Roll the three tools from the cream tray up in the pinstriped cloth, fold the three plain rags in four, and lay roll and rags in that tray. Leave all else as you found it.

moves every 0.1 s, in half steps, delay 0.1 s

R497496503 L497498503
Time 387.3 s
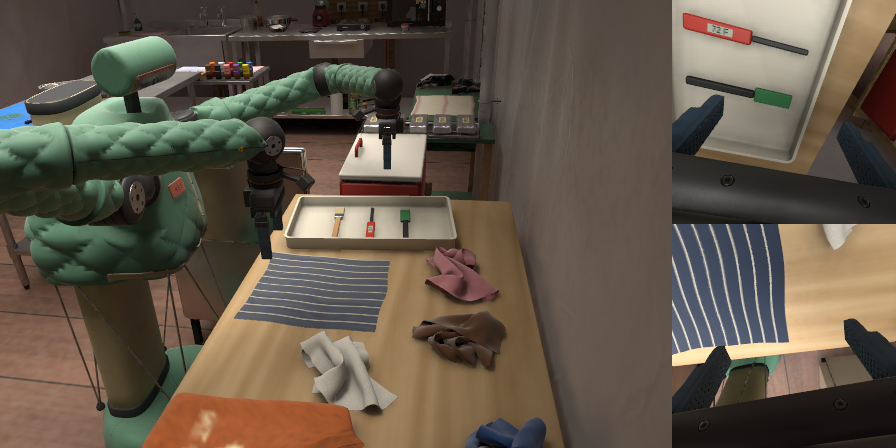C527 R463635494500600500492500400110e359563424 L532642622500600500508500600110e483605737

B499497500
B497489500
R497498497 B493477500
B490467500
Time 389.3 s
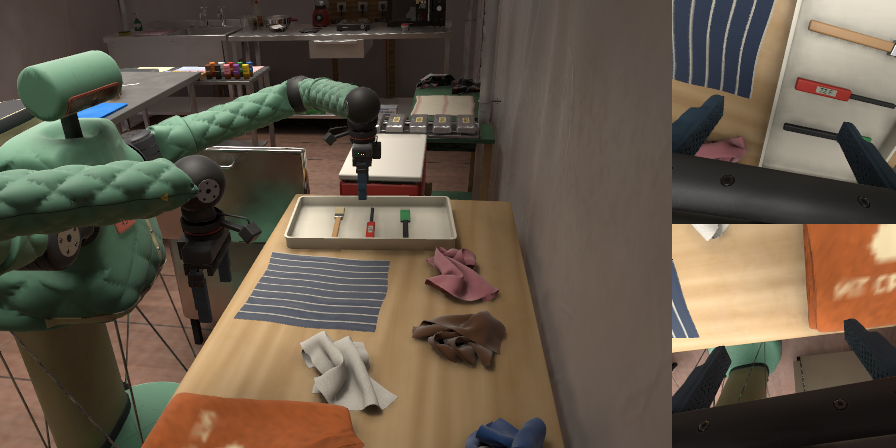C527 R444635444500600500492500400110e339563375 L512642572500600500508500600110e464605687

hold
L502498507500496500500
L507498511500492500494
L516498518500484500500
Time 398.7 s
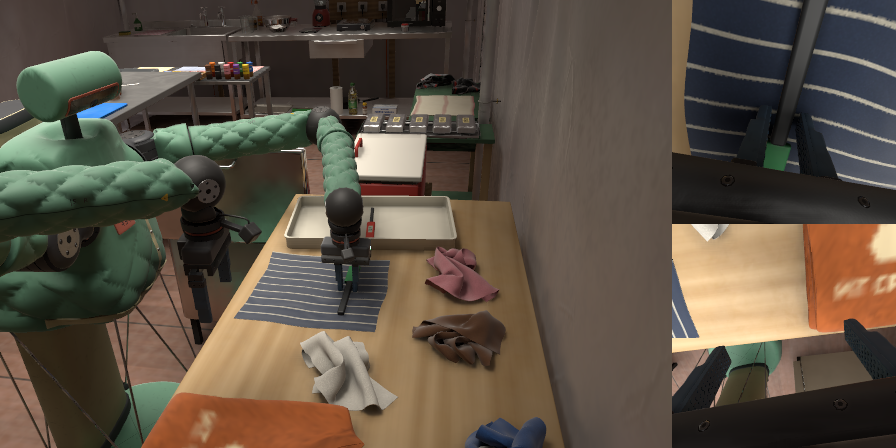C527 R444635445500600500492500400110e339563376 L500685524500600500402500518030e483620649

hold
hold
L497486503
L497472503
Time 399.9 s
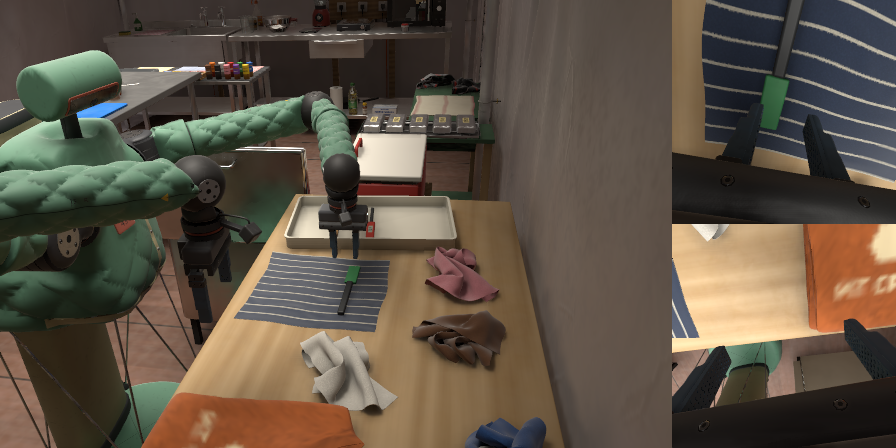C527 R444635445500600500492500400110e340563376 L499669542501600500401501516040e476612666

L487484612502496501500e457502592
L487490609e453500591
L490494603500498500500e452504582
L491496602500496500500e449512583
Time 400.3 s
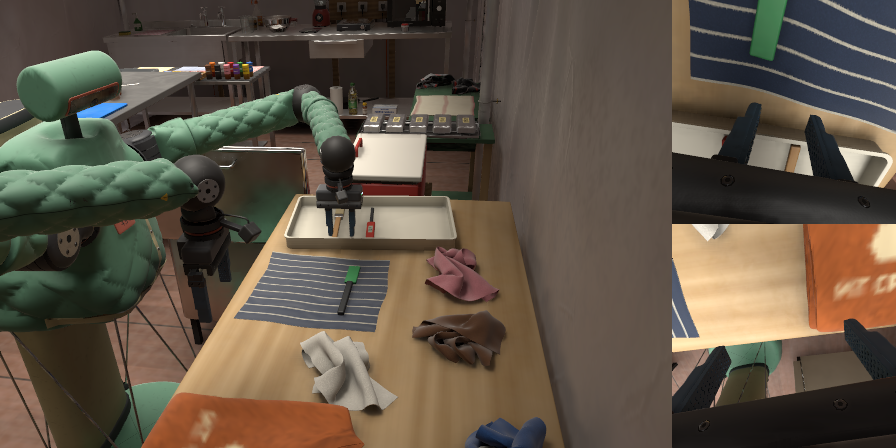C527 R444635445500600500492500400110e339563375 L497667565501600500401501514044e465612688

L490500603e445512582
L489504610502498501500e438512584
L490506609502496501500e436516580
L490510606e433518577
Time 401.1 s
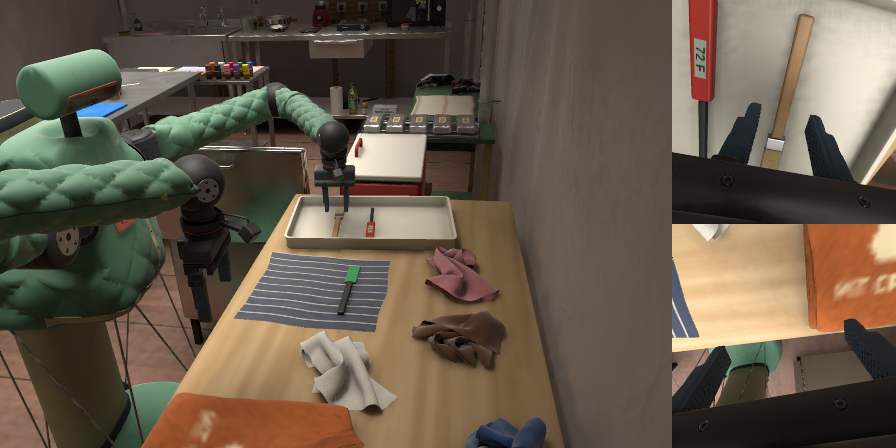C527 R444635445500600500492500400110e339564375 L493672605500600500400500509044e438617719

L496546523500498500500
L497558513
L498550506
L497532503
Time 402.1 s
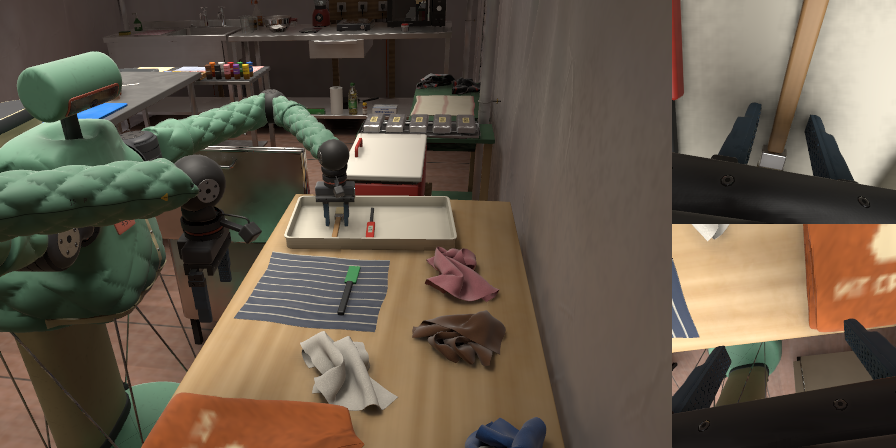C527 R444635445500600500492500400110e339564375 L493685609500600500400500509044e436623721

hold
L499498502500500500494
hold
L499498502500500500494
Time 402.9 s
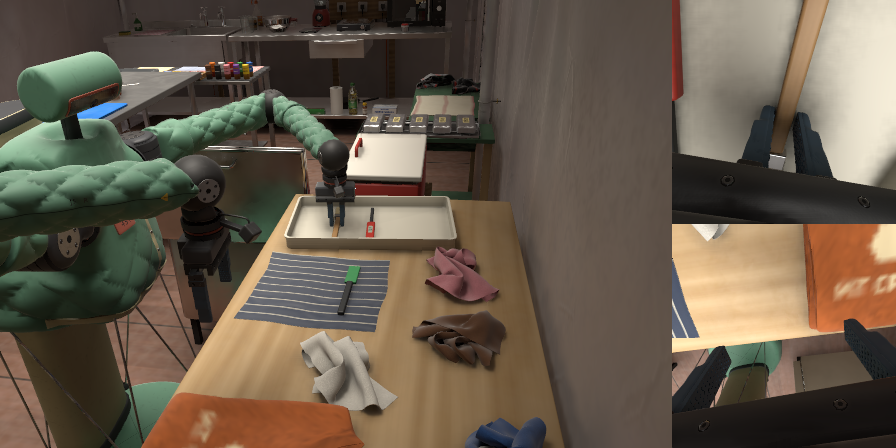C527 R444635445500600500492500400110e339564375 L493685609500600500400500509020e436623721

hold
L499498502500500500495
hold
L499498502500500500495
L499498502500500500504
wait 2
L497488500
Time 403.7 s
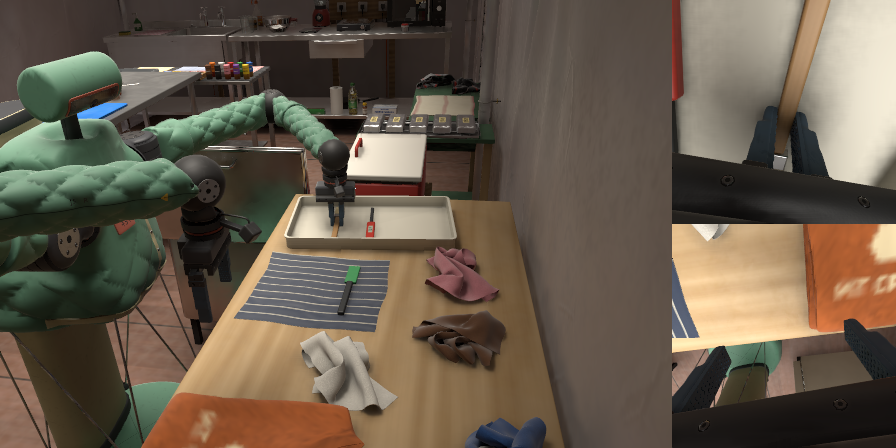C527 R444635445500600500492500400110e339564375 L493685609500600500400500509015e436623721

L497472500
L498450499e506476492
L499436494
L497442485
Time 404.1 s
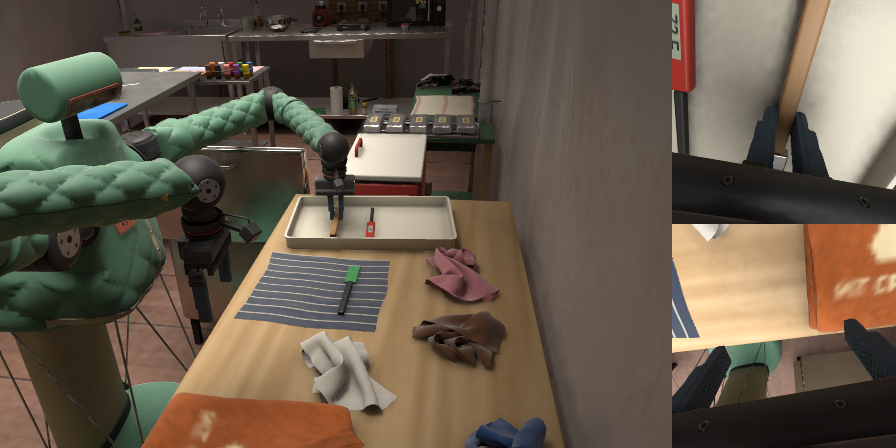C527 R444635445500600500492500400110e339564375 L493677608500600500400500509015e436619721

L496456473500502500500
L499470455500504500500
L498476436500504500500
L498482415
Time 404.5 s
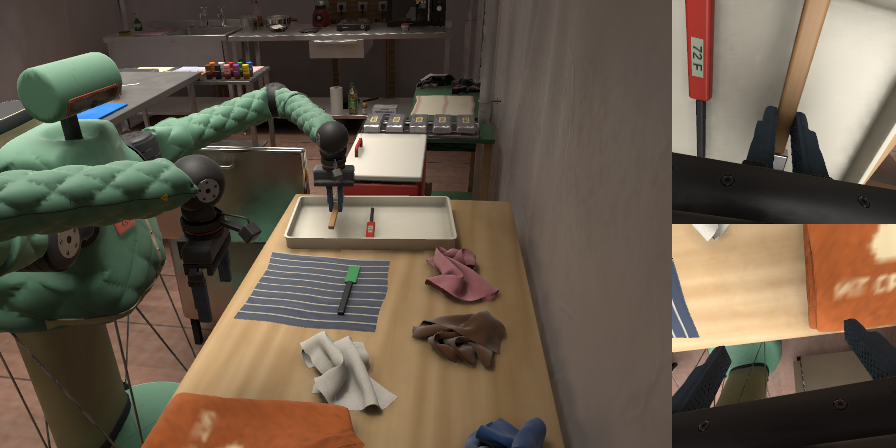C527 R444635445500600500492500400110e339564375 L493670599500600500401500511015e443616714

R497498500 L498484402498504499500e571486427
L500486396e572482420
L499488395498504499500
L498494399500504500500
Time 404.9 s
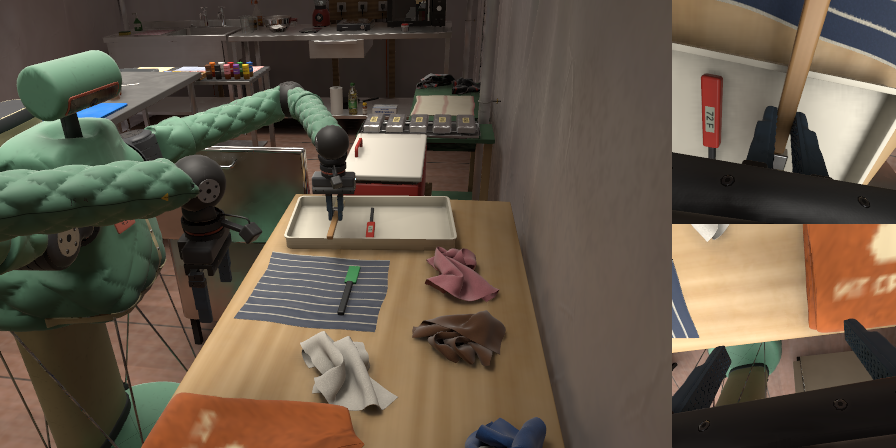C527 R444635445500600500492500400110e340563375 L493667577500600500401500513015e458612698

L498496405
L499500408498502499500
L498504405498504499500e553500409
L499510401e551498404
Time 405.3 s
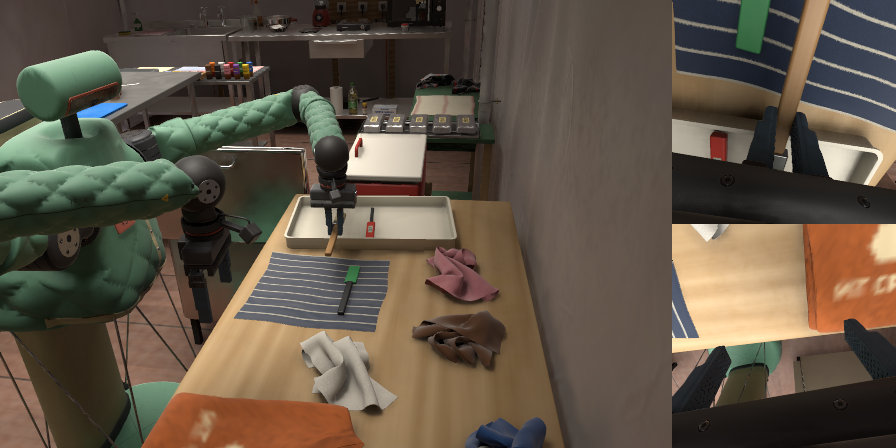C527 R444635445500600500492500400110e340563375 L493668555500600500401500515015e470612679

L498516402500502500500
L498520405
L498524415498502499500
L498528433498504499500
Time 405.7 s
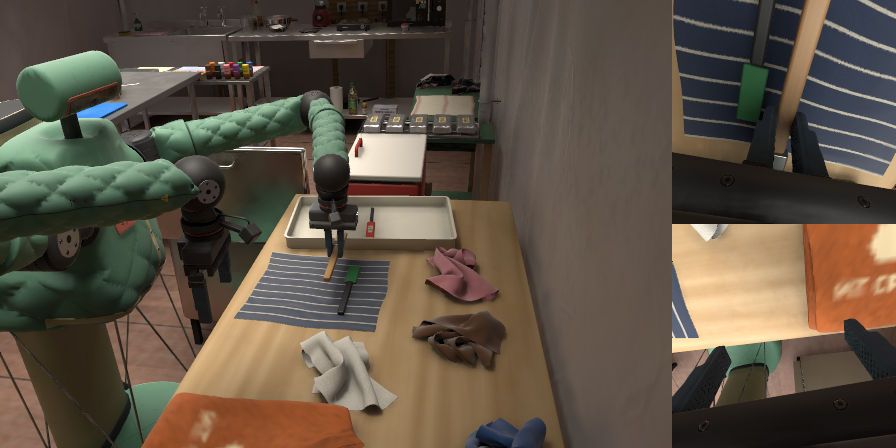C527 R444636445500600500492500400110e340563375 L493672535500600501401500517015e479613660

L497532453
L497540469498502499500
L497548485
L497542495
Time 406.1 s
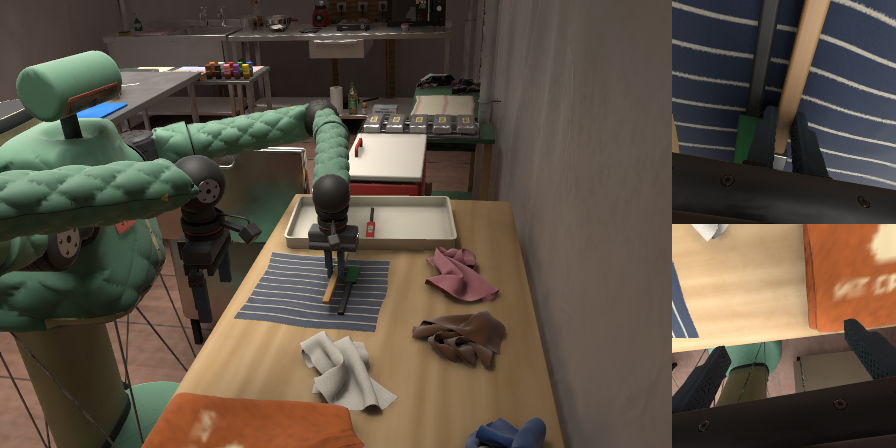C527 R444635445500600500492500400110e340563376 L493680527500600500402500519015e481617653

L498528499
L499510502
hold
hold
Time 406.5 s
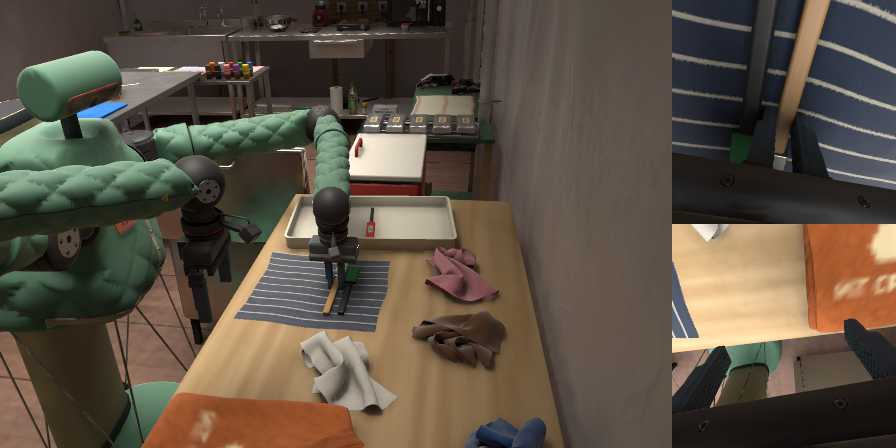C527 R444635445500600500492500400110e339563375 L493686527500600500402500519015e482621652

hold
L499498502500500500510
L499498502500500500506
hold
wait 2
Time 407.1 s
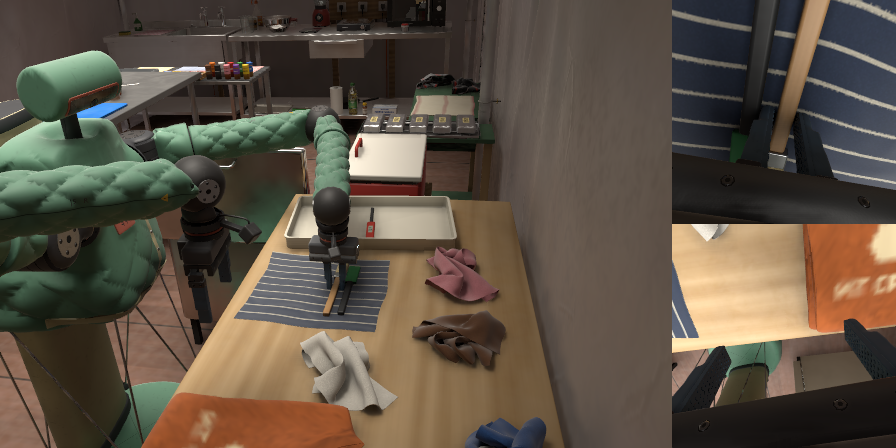C527 R444635445500600500492500400110e340563375 L493686527500600500402500519021e482621652

hold
L499488502e502494491
L497474503e501486493
L499454507e498478499
L499442517500500500505
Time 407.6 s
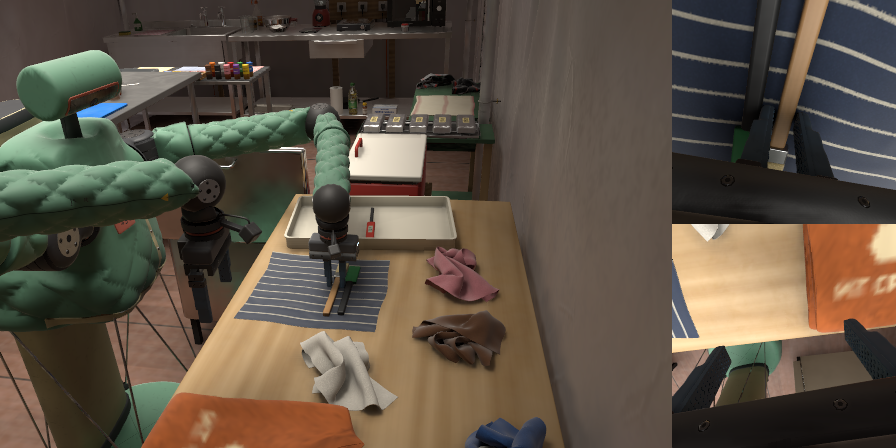C527 R444636445500600500492500400110e339563375 L493682527500600500402500519021e481617653

L503438534
L505452554500498500513
L516462571500496500500
L526470581499496502508
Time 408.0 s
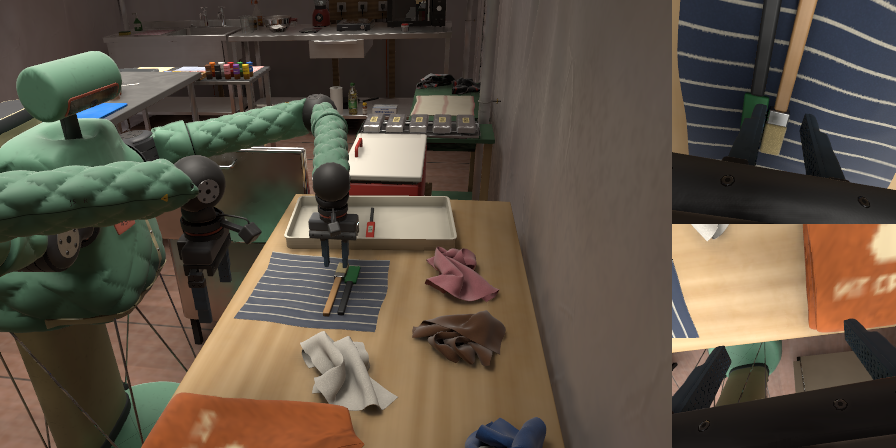C527 R444635445500600500492500400110e340563376 L494671535501600500402501518034e478612663

L532478587
L535484592500498500508e469500568
L535488592500496500500e469500562
L533492592502496501500e469504560
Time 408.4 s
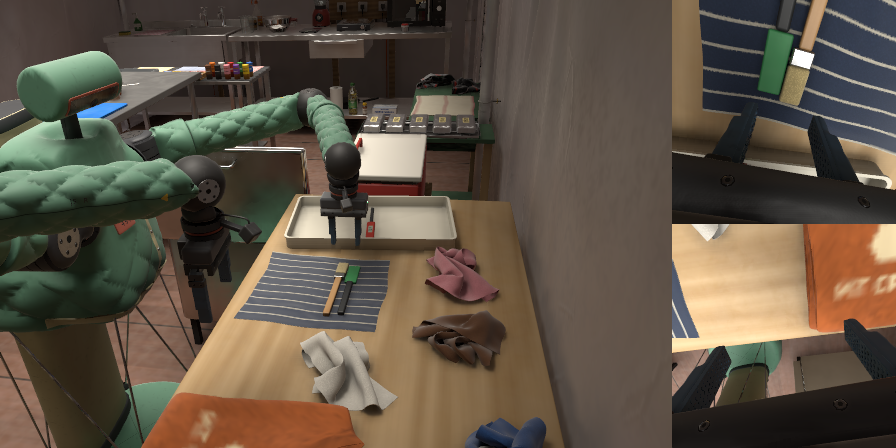C527 R444635445500600500492500400110e339563375 L502667554500600499401500515050e470612679

L533498595502496501500
L532500597501496498500
L534506603501496498500
L533510601500496500500
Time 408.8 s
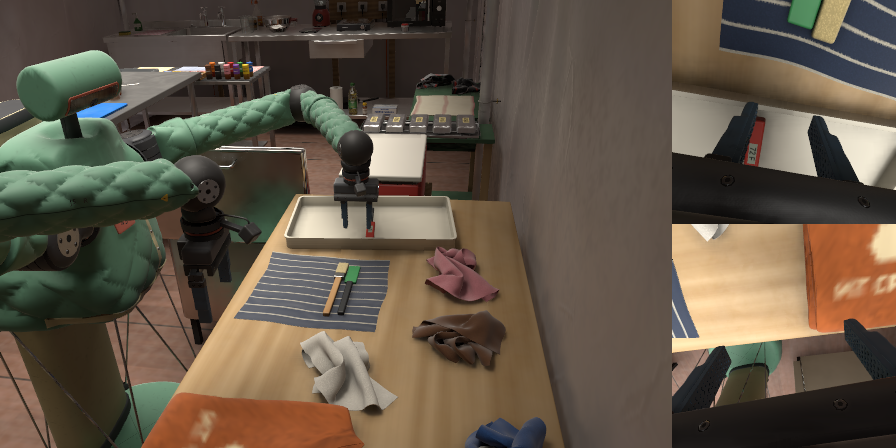C527 R444635445500600500492500400110e339563375 L509667574500600500401500513050e461614694

L531514594e462512552
L526516584500496500500
L518520562
L511530543
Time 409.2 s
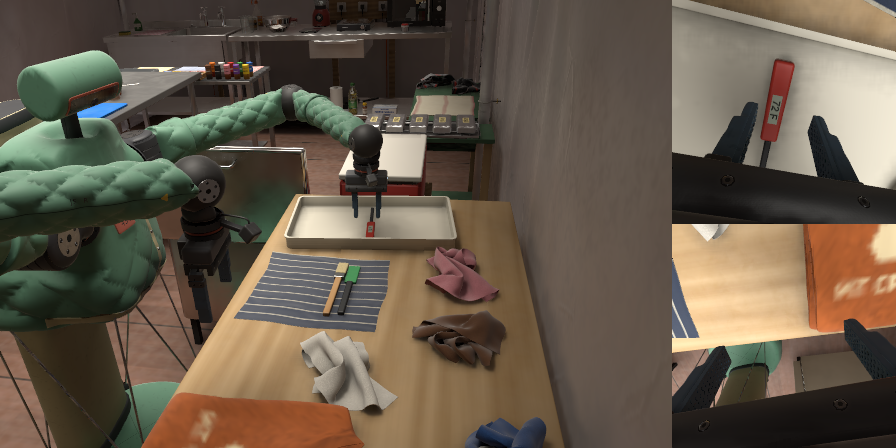C527 R444635445500600500492500400110e339563375 L516671593500600500400500510050e453617704

L505548525501498498500
L503560513
L501552506
L499530504
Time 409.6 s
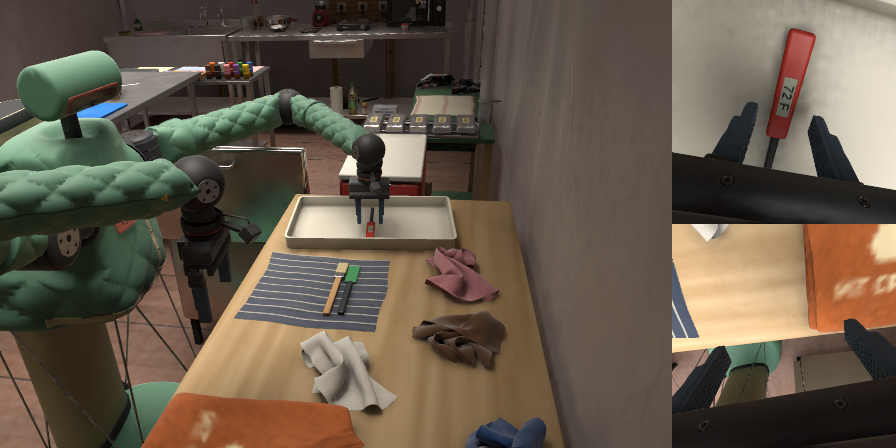C527 R444635445500600500492500400110e339563375 L518682598500600500400500509050e452622706

L496514502
hold
hold
hold
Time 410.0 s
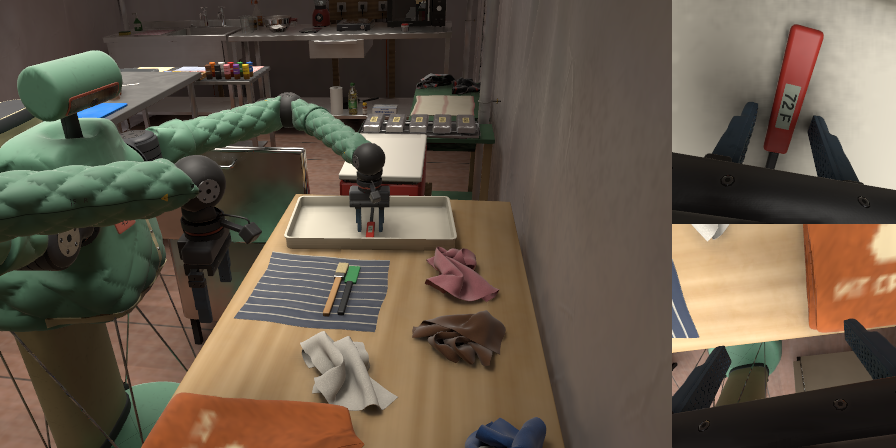C527 R444635445500600500492500400110e339563375 L517685598500600500400500509050e452623706

L499498502500500500494
hold
L499496502
L499496502500500500494
hold
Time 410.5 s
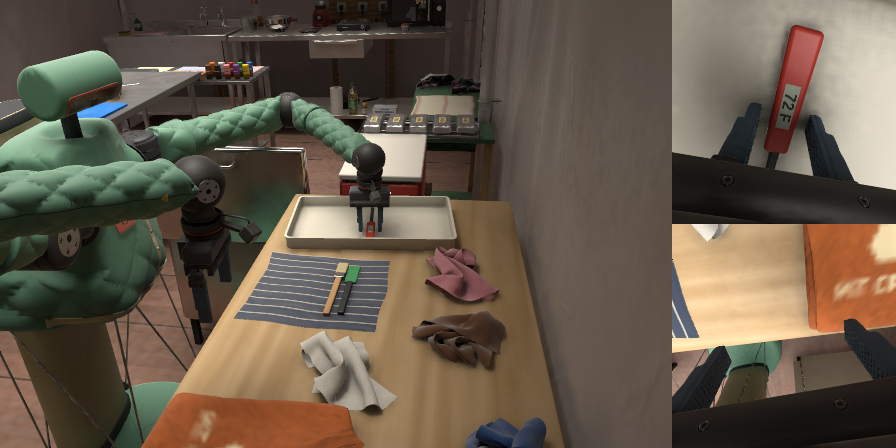C527 R444635445500600500492500400110e339563375 L517685598500600500400500509038e452623706

L499498502498500499494
hold
L499498502500500500494
hold
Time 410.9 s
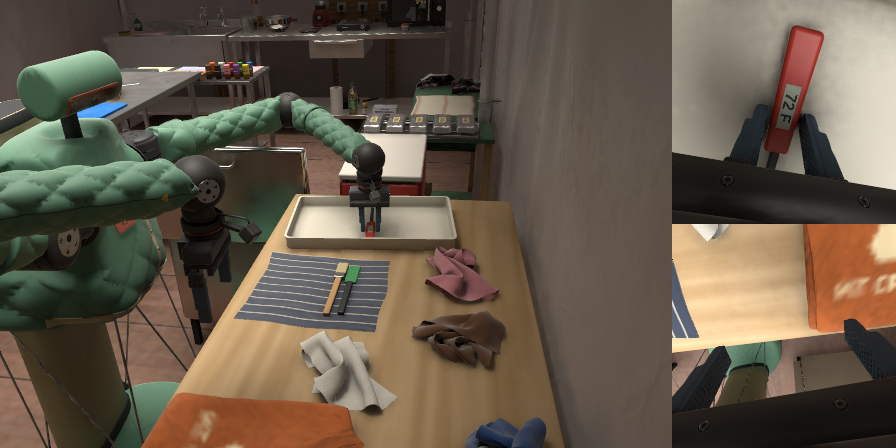C527 R444635445500600500492500400110e339563375 L517685598500600500400500509026e452623706

L499498502500500500494
hold
L497498503500500500494
hold
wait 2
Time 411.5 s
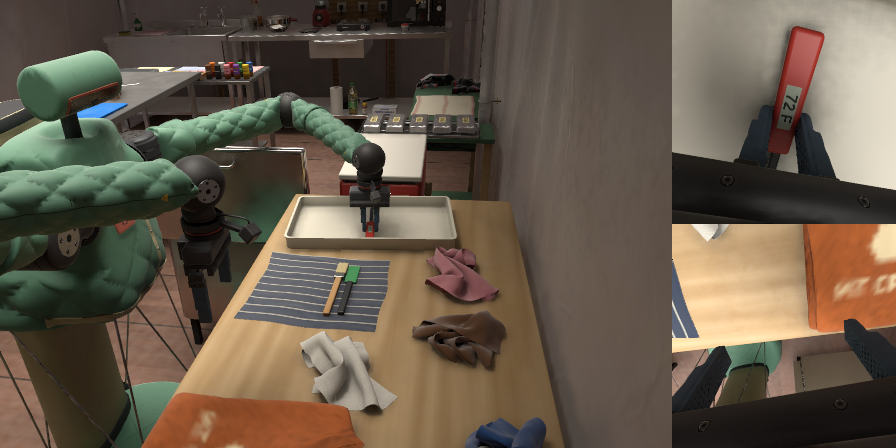C527 R444635445500600500492500400110e339563375 L517685598500600500400500509023e452623706

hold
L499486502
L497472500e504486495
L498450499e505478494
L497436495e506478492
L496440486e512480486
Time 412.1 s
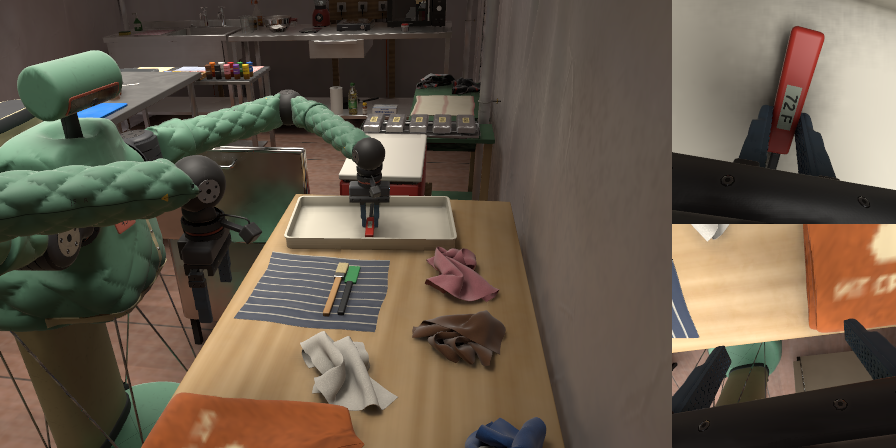C527 R444635445500600500492500400110e339563375 L517680598500600500400500509023e452620706

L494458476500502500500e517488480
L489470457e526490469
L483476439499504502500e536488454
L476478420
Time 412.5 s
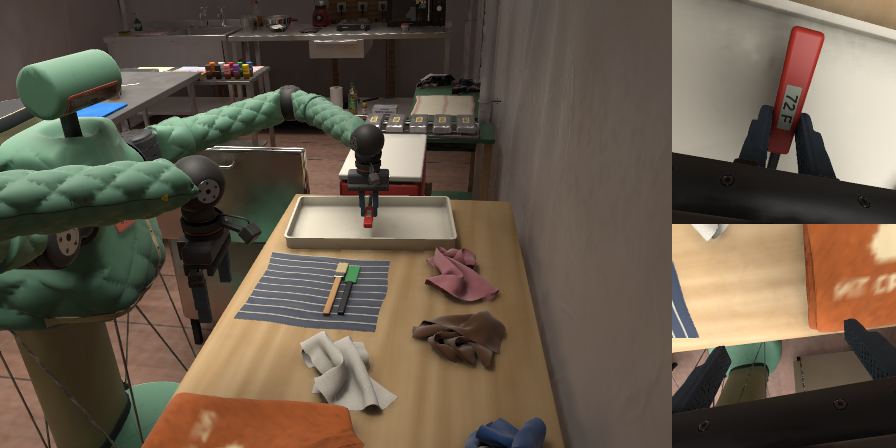C527 R444635445500600500492500400110e339563375 L516670590500600500400500510023e457615700

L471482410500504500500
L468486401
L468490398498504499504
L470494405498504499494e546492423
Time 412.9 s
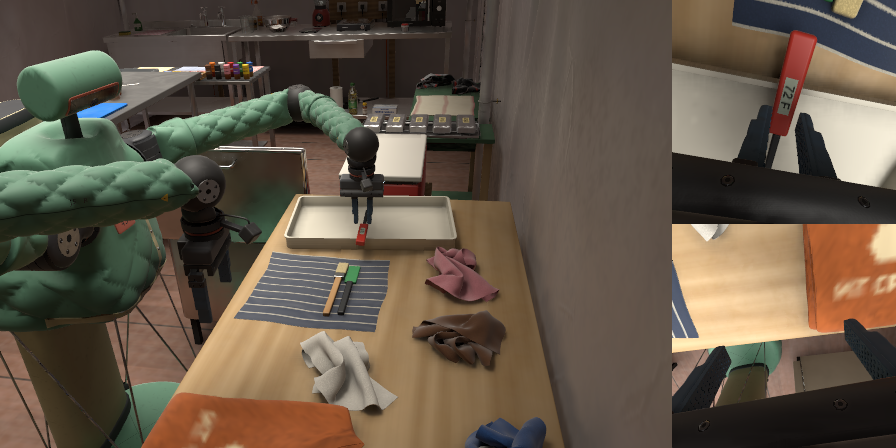C527 R444635445500600500492500400110e339563375 L510667570500600500401500513018e466613686

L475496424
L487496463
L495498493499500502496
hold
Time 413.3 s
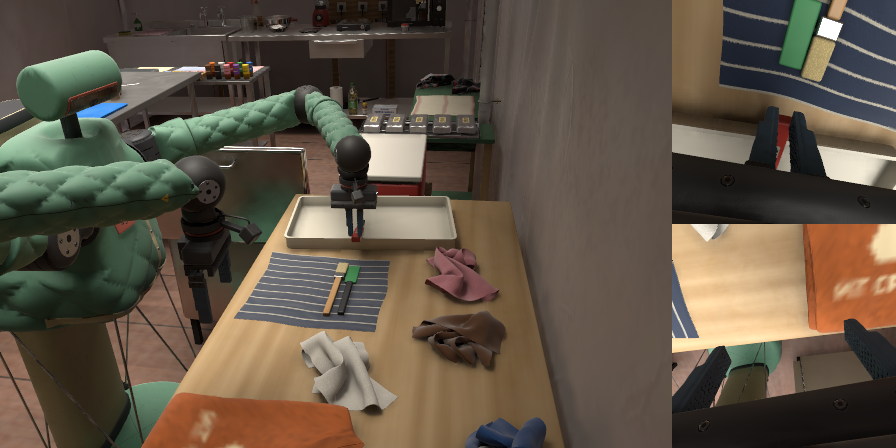C527 R444636445500600500492500400110e340563375 L506666557500600500401500514012e470611679

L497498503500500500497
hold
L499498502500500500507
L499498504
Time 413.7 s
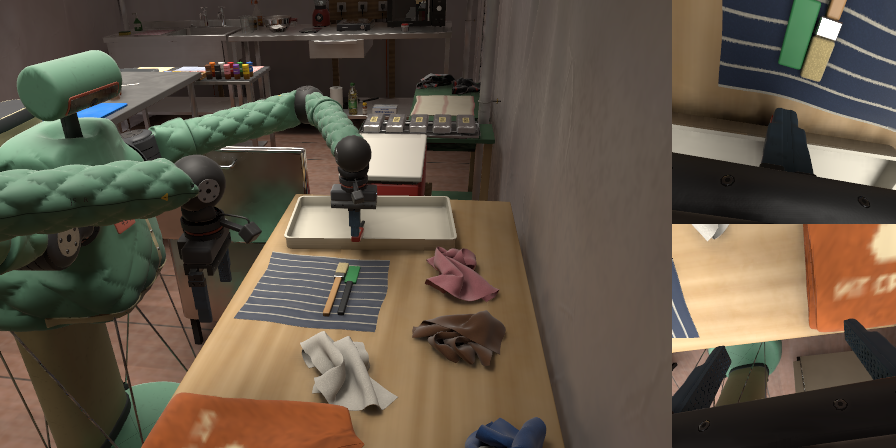C527 R444635445500600500492500400110e339563375 L506666557500600500401500514000e471612678

L499496510497500500514
L501496521494500501500
L502498533492498501514
L504500539489498501500
